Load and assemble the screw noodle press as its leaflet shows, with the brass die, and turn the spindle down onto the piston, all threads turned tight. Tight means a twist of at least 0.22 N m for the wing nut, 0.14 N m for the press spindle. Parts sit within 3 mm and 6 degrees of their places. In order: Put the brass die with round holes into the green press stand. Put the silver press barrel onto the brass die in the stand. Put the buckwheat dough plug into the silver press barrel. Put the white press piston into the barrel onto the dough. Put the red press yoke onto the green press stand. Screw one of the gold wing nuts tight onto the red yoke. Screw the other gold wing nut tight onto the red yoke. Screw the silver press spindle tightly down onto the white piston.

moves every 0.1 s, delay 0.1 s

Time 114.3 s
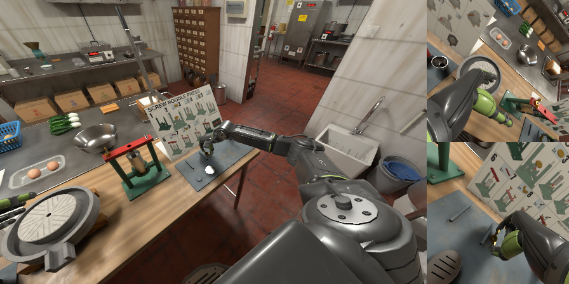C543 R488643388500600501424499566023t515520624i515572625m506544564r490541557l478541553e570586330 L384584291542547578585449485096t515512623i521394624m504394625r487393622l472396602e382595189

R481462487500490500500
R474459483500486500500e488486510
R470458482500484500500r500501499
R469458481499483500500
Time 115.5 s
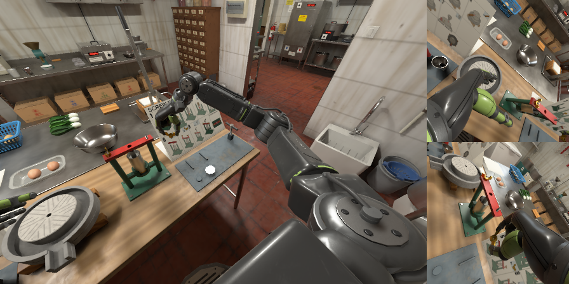C543 R452592366500600500400500503024t515520624i515572625m506545563r490542556l478542551e543569341 L384585291542547578585449485096t515512623i521394624m504394625r487393622l472396602e382595189

R471470486500487500500
R471482491500491500500e465483497
R473496497500495500500e470490495
R476506501e475497494
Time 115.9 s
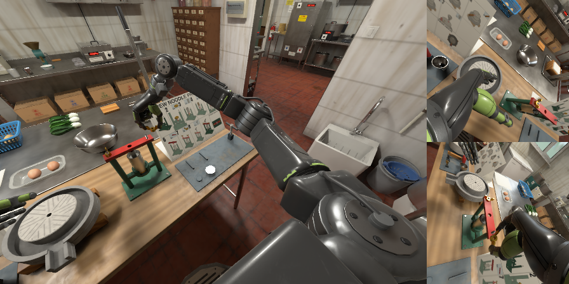C543 R437582361501600500401501485024t515520624i515572625m506545563r490542556l478542551e524560341 L384585291542547578585449485096t515512623i521394624m504394625r487393622l472396602e383595189

R483508502
R489505501
R496502500
hold
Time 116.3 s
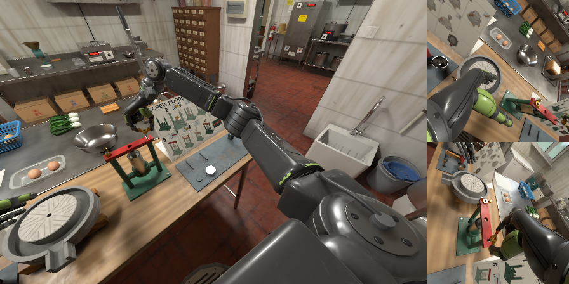C543 R431585362501600499401501485024t515520624i515572625m506545563r490542556l478542551e519560339 L384585291542547578585449485096t515512623i521394624m504394625r487393622l472396602e383595188

hold
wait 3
R501500500
R501501500
R501503500499500501500
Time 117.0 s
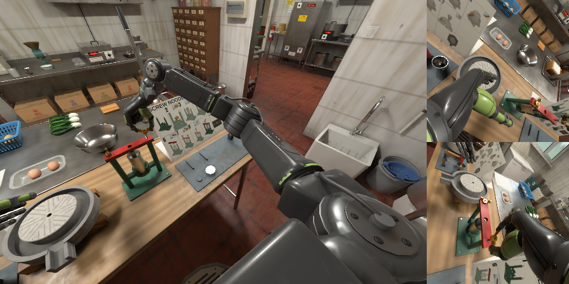C543 R431585362500600500401500485024t515520624i515572625m506545563r490542556l478542551e519561339 L384585291542547578585449485096t515512623i521394624m504394625r487393622l472396602e383595189

R502504500
R502505500
R502504499
R501504499
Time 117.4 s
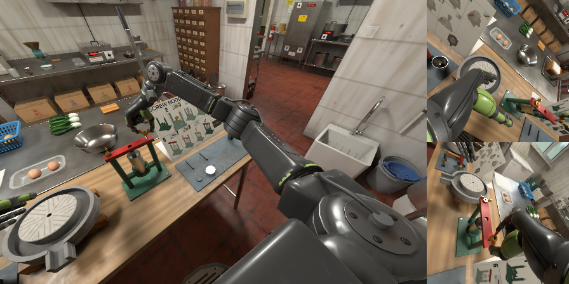C543 R431588362500600499401500485024t515520624i515572625m506545563r490542556l478542551e519562339 L384585291542547578585449485096t515512623i521394624m504394625r487393622l472396602e383595189

R501504499
R502505500
R502505500
R502505500
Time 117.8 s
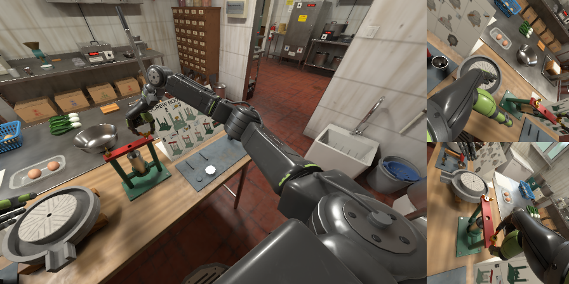C543 R431590362500600499401500485024t515520624i515572625m506545563r490542556l478542551e519564339 L384585291542547578585449485096t515512623i521394624m504394625r487393622l472396602e383595189

R502505499
R502499499
R501498500
R501499500
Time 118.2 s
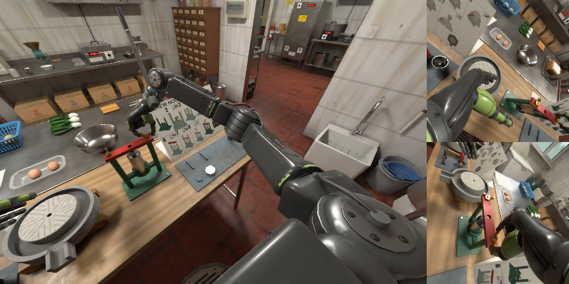C543 R431591362500600499401500485024t515520624i515572625m506545563r490542556l478542551e519564339 L384585291542547578585449485096t515512623i521394624m504394625r487393622l472396602e383595189

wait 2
Rt503521495r500501500
Rt503520496i502482496
Rt501510498i501491498
Rt499500500i500501500r500499500
Rt500497500i500502500r500499500
R501499499t500496500i500504500
R503499497501500500500t500495500i500506500m500499503r500499502l500499501
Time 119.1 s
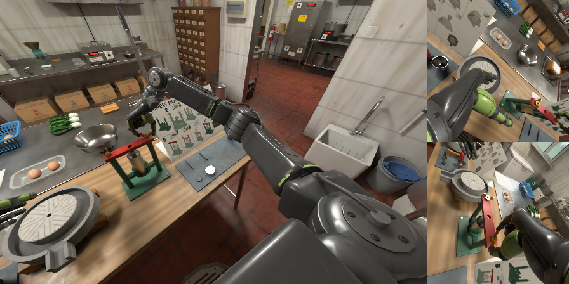C543 R431591362500600499401500485028t515517624i515574625m506545563r490542556l478542551e519564339 L384585291542547578585449485096t515512623i521394624m504394625r487393622l472396602e383595189

R507498494502500500500m500500506r500497503l500499503
R511497493t500498500m500500507r500499506l501497504
R513498494m500500506r500499504l501499506
R508499503t500501500m500499505r500500503l500500504
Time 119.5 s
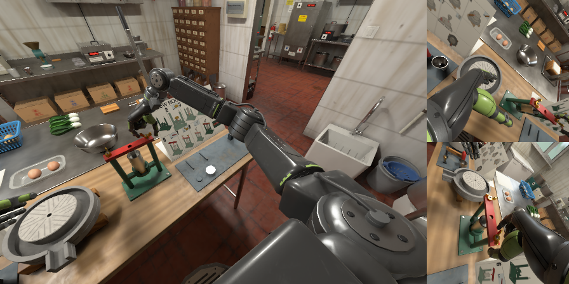C543 R434590360500600501401500485033t515513624i515579625m506544570r490540561l479539555e524566340 L384585291542547578585449485096t515512623i521394624m504394625r487393622l472396602e383595189

R500499516m500499504r500500502l500500503
R502499522r500500502l500500502
R512499522r500500502
R522499514i499500500r500500502l501500502
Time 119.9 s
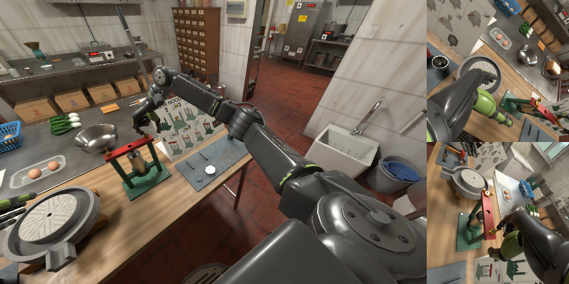C543 R436591368500600500401500485033t515514624i516581625m506543574r490540564l478539559e523564340 L384585291542547578585449485096t515512623i521394624m504394625r487393622l472396602e383595189

R528499502i499498500r500500502
R525499488
R515500477i500495500
R501500474
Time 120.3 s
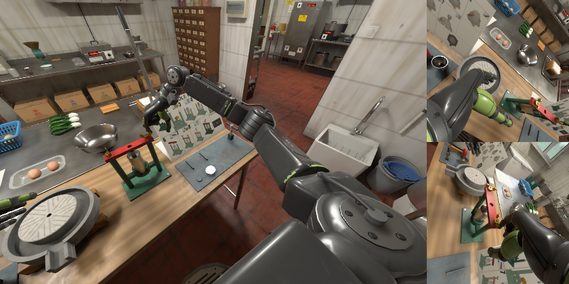C543 R444591364499600501401500486033t515514624i514581625m506543574r490540566l479539560e532567341 L384585291542547578585449484096t515512623i521394624m504394625r487393622l472396602e382595188

R488499476i501495500
R479499486
R474500498i501501500e475492497
R479500511
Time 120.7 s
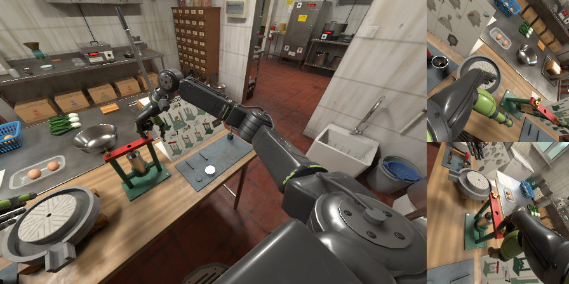C543 R437591359500600500401500485029t515514624i515574625m506543574r490540566l479539560e527567340 L384585291542547578585449485096t515512623i521394624m504394625r487393622l472396602e382595189

R488499521i500505500
R502499525i500506500
R515499522i499505500
R524499512i499503500
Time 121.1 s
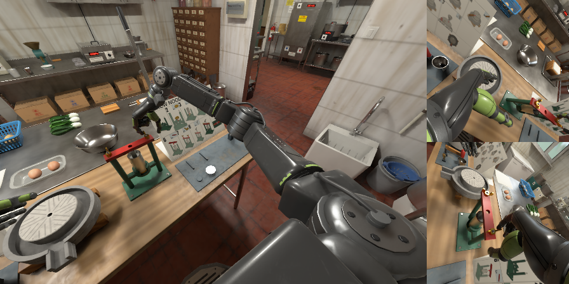C543 R437591368500600500401500485033t515514624i516582625m506543574r490540566l479539560e523564340 L384585291542547578585449485096t515512623i521394624m504394625r487393622l472396602e383595189

R528499499i499500500
R523499486i500497500
R514500477i500494500
R500499475i501493500
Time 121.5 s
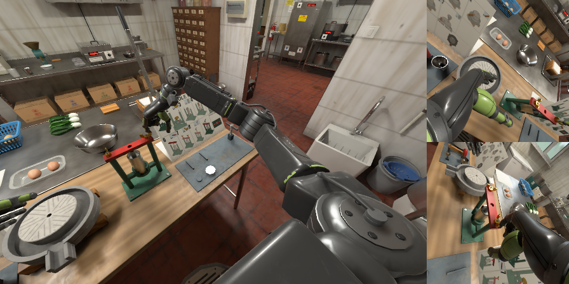C543 R445591364500600501401500486034t515514624i514583625m506543574r490540566l479539560e533567341 L384585291542547578585449485096t515512623i521394624m504394625r487393622l472396602e383595188

R487499477
R478500486i501498500
R474500499
R479500513i501503501
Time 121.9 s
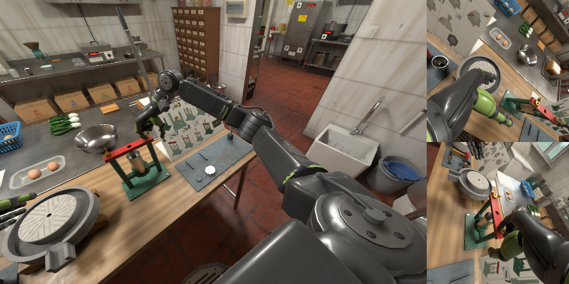C543 R437591359500600500401500485030t515514624i515574625m506543574r490540566l479539560e526567340 L384585291542547578585449485096t515512623i521394624m504394625r487393622l472396602e382595189

R489499523i500505501
R503499525i500505501
R517499521i499504500
R525499510e519499505
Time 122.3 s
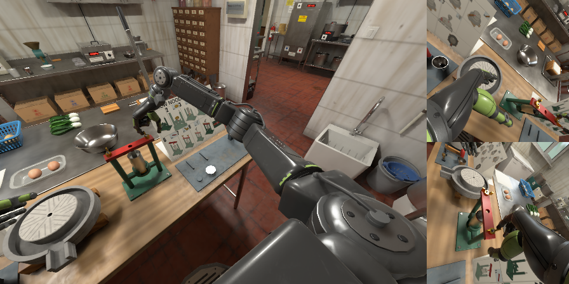C543 R437591368500600500401500485033t515515624i516582626m506543574r490540566l479539560e523565340 L384585291542547578585449485096t515512623i521394624m504394625r487393622l472396602e383595189

R528499497
R522499485i499496500
R512499476
R498499474i500494500
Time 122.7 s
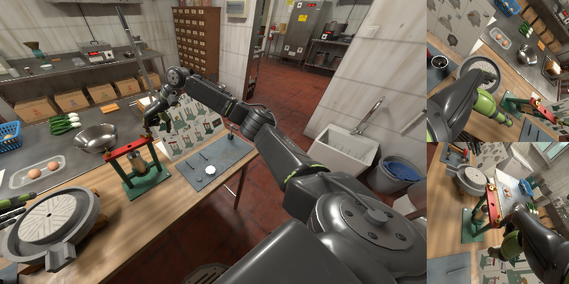C543 R444591363500600501401500486033t515514624i513582626m506543574r490540566l479539560e533567341 L384585291542547578585449485096t515512623i521394624m504394625r487393622l472396602e383595188

R486500478i502495499
R478500488
R475500501
R480500513i500504500
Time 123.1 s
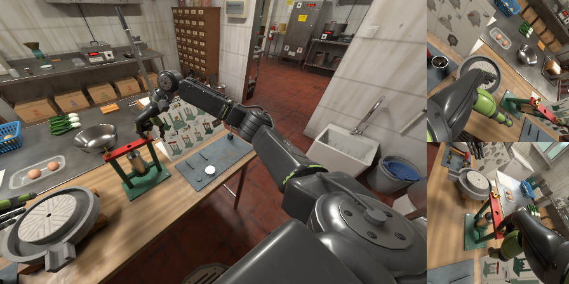C543 R437591359500600500401500485029t515514624i516574624m506543574r490540566l479539560e526567340 L384585291542547578585449485096t515512623i521394624m504394625r487393622l472396602e382595189

R490499523i500506501
R504498525i499506501
R518499520i499504501
R526499509i499501500
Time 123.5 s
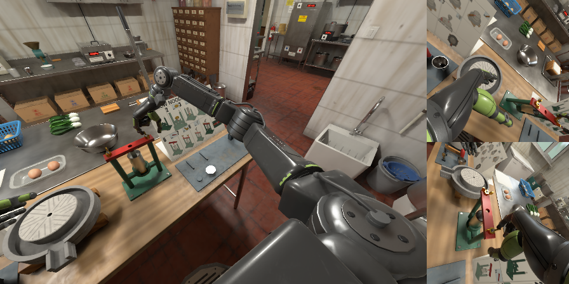C543 R437591368500600500401500485033t515515624i515582626m506543574r490540566l479539560e523565340 L384585291542547578585449485096t515512623i521394624m504394625r487393622l472396602e383595189

R528500496i499498500
R521500484i500496500
R510499475i500494500
R497499474i501494500e504502500
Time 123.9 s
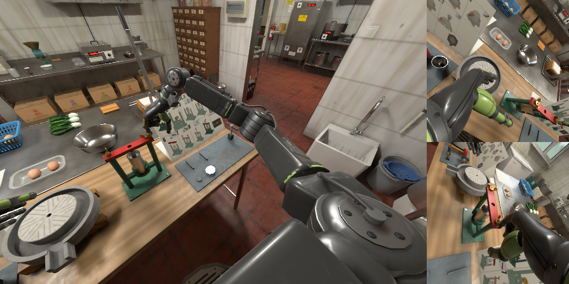C543 R444591363500600501401500486033t515514624i514582625m506543574r490540566l479539560e533568341 L384585291542547578585449485096t515512623i521394624m504394625r487393622l472396602e383595188

R485500479i502495500e491498499
R477499490
R474500503i501501500
R481500511i500504500
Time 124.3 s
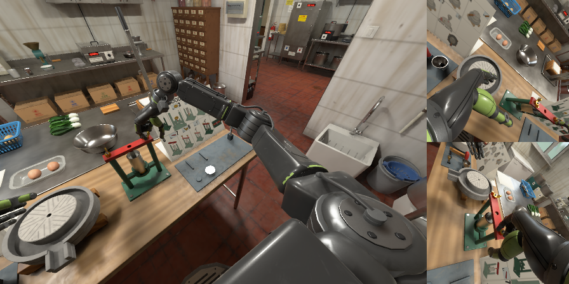C543 R436592359500600500401500485029t515514624i516574625m506543574r490540566l479539560e526567340 L384585291542547578585449485096t515512623i521394624m504394625r487393622l472396602e382595189

R491499514i500506500
R499498511i499506500
Ri499505500
hold
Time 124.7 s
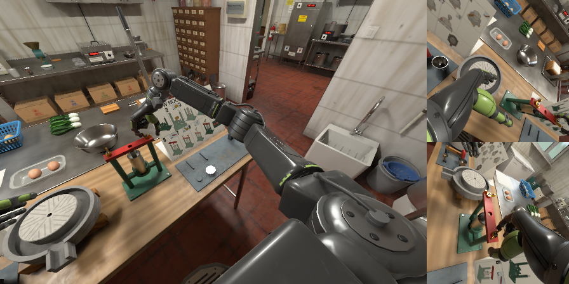C543 R434592363500600500401500485032t515515624i516580625m506543574r490540566l479539560e522565339 L384585291542547578585449485096t515512623i521394624m504394625r487393622l472396602e383595189

hold
Rt500502500
R498500500t500512500i499489500
R496501499t500512500i499488500
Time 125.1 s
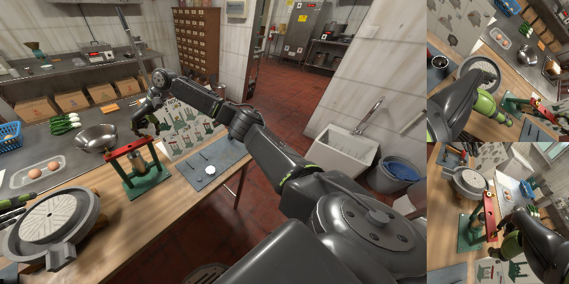C543 R433592363500600500401500485029t515517624i516580625m506543574r490540566l479539560e522565339 L384585291542547578585449485096t515512623i521394624m504394625r487393622l472396602e383595189

R496501498t500511500i499501500
R497501498t500499499i500499499l500500499
R499501498t501504498i501494498m500500497r500501498l500500497
R501501497500502500500t501517495i502477495r500500497
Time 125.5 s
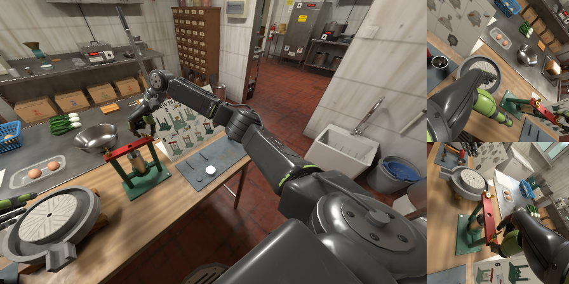C543 R431593363500600500401500485019t515525624i515574625m506543573r490540565l479539559e520565339 L384585291542547578585449485096t515512623i521394624m504394625r487393622l472396602e383595189

R502500498500514500500t501519495i502478495m500500497
R502499499500527500500t499499502i499500502m500500503r500500502l500500502
R501499500500532500500t500493502i499507502
R501500500500533500500t502501500i500499500m500501502r500500501l500500501
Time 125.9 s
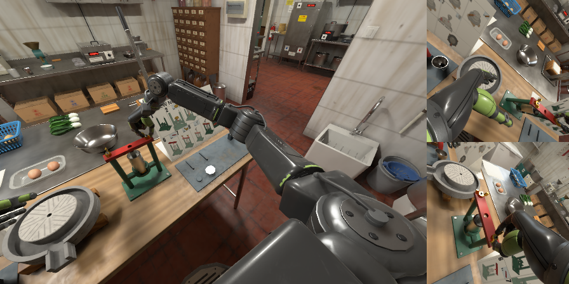C543 R431593362500600500402500517009t513530624i516565625m507543573r490540565l479539559e524566340 L384585291542547578585449484096t515512623i521394624m504394625r487393622l472396602e383595189

R501500501500532500500t503514496i501487496m500500497r500500497l500500498
R502500501500530500500t504518495i502483495l501500497
R502500500500528500500t504518495m500500497
R502499500500525500500t505515496i501487496m500500497r500500497l501501498e494495499
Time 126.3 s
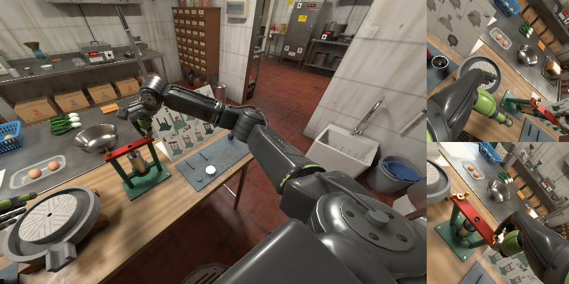C543 R431593362500600500419500558004t510533623i517561624m507543571r491540562l479539557e524566340 L384585291542547578585449485096t515512623i521394624m504394625r487393622l472396602e383595189

R502499501500520500500t506512497i500491497m500500497l500500498
R502499501501516500500t507509498i500494498m500500497r499500497l500500498
R503499501500510500500t507506499i499496499m500500497r499500497l500500498
Rt507504500i499498500m500500497l500501498
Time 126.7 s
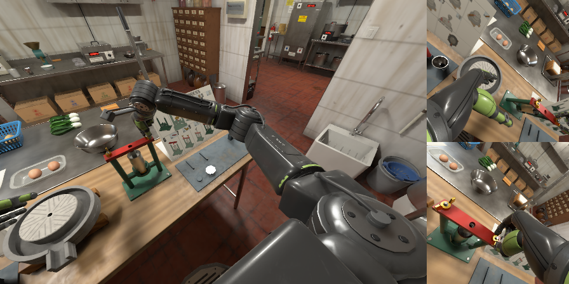C543 R431593362500600501434499575005t508533623i517561624m507543567r490540559l479540554e522565340 L384585291542547578585449485096t515512623i521394624m504394625r487393622l472396602e383596189

R503499501500501500500t507502500i498500500m500501498r500501499
Rt507501500m500501500r500502500
Rt507501501i498501501m500500502r500501502l500500501
R503500501500504500500t507500501i498502501m500500504r500500503l500500502
R503499501500508500500m500500504r500499503l500499503
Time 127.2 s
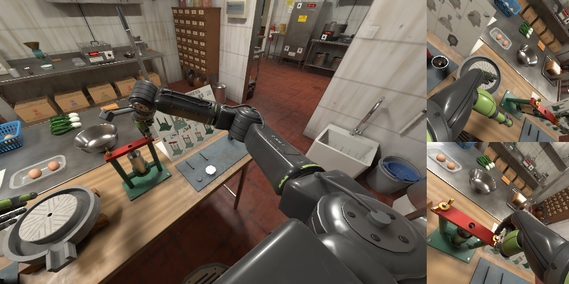C543 R431593362500600501434499575006t508531623i517562625m507544566r490541559l478540553e522565340 L384585291542547578585449485096t515512623i521394624m504394625r487393622l472396602e383596189

R504500501500509499500t507499501m500500504r500499503l501499503
R503500501500508499500
R504500501500506499500t508498501m500500502r500500502l501500502
R504500501r500500502
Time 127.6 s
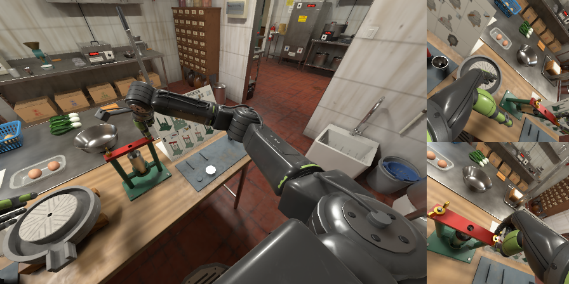C543 R431593362500600501442499582007t507531624i517561625m507544571r490540563l479539557e520564339 L384585291542547578585449485096t515512623i521394624m504394625r487393622l472396602e383595189

Rm500500501
Rl500500501
R504499501t508498501i498504501m500500501
R504496501500498500500t507489503i497513503r500500501
R505491501500495500500t505471502i498529502m500500502l500500501
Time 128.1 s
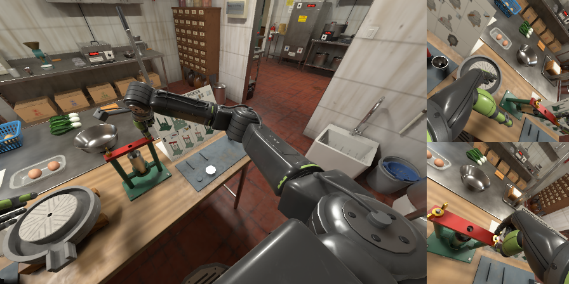C543 R431593362500600501443499582007t507530623i517562625m507544572r490540564l479539558e521564339 L384585291542547578585449485096t515512623i521394624m504394625r487393622l472396602e383595189

R510484501500492499500t506463500i498541499r500500502
R517481501500490499500t506466497i499537496r500500501l500500501
R528484498499491500500t503480497
R541490498499495500500i501506498
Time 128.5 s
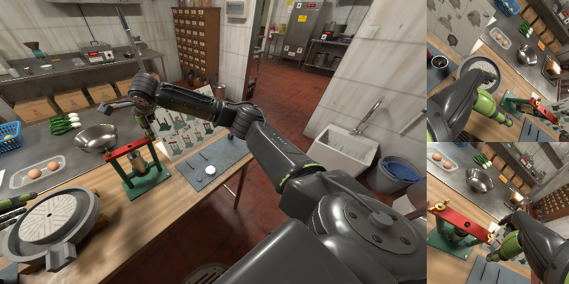C543 R436587362501600501433500574066t514492624i515603625m507544574r490540566l478539559e527562341 L384585291542547578585449485096t515512623i521394624m504394625r487393622l472396602e383595189

R550495502t500498500e546501505
R552499507500499500500e550502502
R549506517e544504499
R544512526
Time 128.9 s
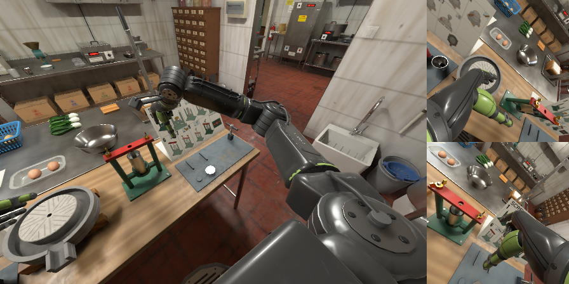C543 R456586365500600501431499572073t515487623i516606624m507544574r490540566l478539559e548564342 L384585291542547578585449484096t515512623i521394624m504394625r487393622l472396602e383596189

R541515533499501500500
R540516535
R541516535
R541516535
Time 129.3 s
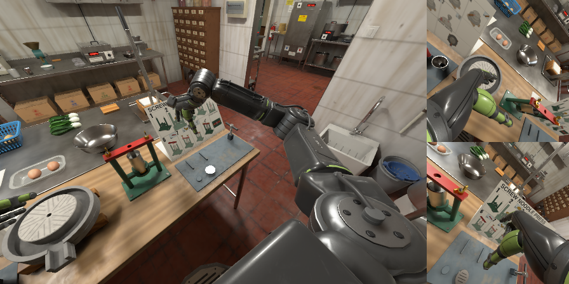C543 R474592379500600500431500573072t515488623i516606624m507544574r490540566l478539559e562567339 L384585291542547578585449485096t515512623i521394624m504394625r487393622l472396602e382595189

R540516535501501500500
R540517535e520500493
R540516535
R540516535500501501500
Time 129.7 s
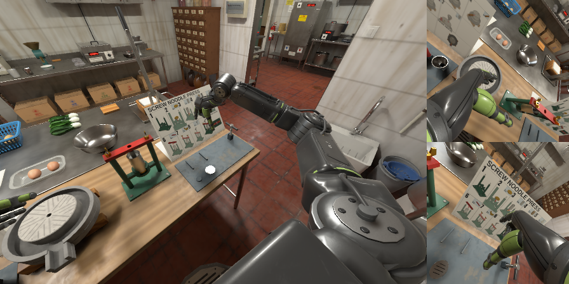C543 R491600395501600501432500573072t515488623i516606624m507544574r490540566l478539559e571568336 L384585291542547578585449485096t515512623i521394624m504394625r487393622l472396602e382595189

R539516535
R540516535
R539516534501501500500
R537517533
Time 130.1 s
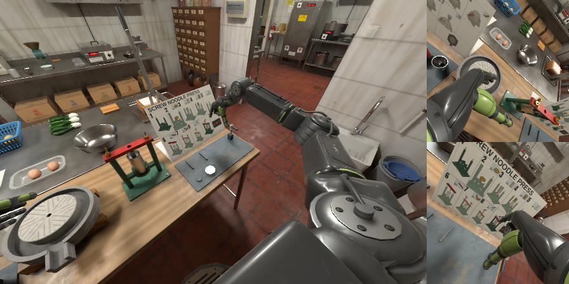C543 R508607410500600500432500574072t515488623i516606623m507544574r490540566l478539559e572569335 L384585291542547578585449485096t515512623i521394624m504394625r487393622l472396602e382595189

R533517529
R528517524
R519513516501501500500
R511508509
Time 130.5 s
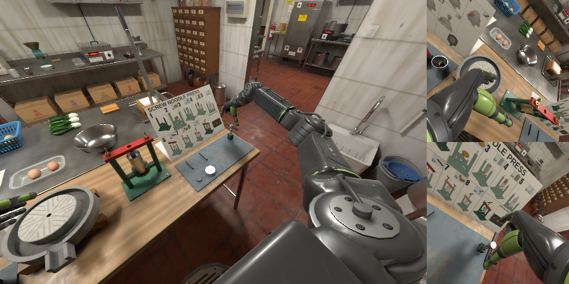C543 R522616422500600500433500574072t515488623i516606623m507544574r490540566l478539559e567571336 L384585291542547578585449485096t515512623i521394624m504394625r487393622l472396602e382595188

R505503503
R501500500
hold
hold
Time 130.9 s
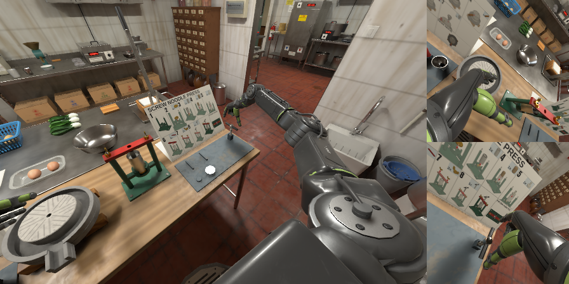C543 R524617424500600501433499575072t515488623i516606623m507544574r490540566l478539559e567571336 L384585291542547578585449485096t515512623i521394624m504394625r487393622l472396602e382595188

hold
hold
hold
hold
R500498499
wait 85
R500503497
R501508495
